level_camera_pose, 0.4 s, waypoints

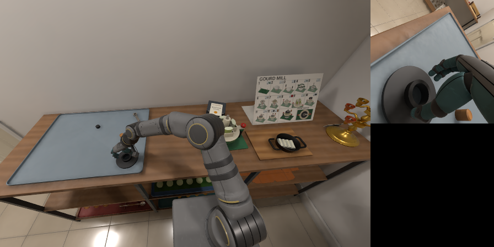R -307 614 354, -1 99 10, -100 0 -10, 61, tips 12 3 105, 20 76 106, 5 77 105. Base. Head -6 47. Camera 661, 0 73 68, 100 0 0
R423654338499599510400500490061t500500500i500500500m500500500 B500500500 E500500

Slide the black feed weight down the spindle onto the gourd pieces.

R423659339499599510401500490054t500503500i500496500m500495500 E499500
